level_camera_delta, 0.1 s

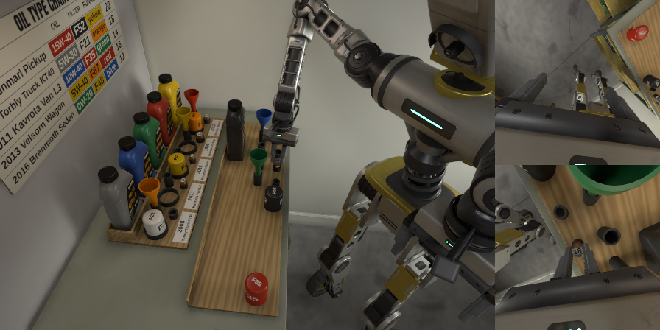R 105 753 812, -5 98 -17, -94 1 33, 20. L 277 458 233, 0 100 0, -50 0 86, 110. Base. Camera 812, 0 69 72, 100 0 0

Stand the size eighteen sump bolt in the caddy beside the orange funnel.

R500497500500512500480 L500500500 B500500500
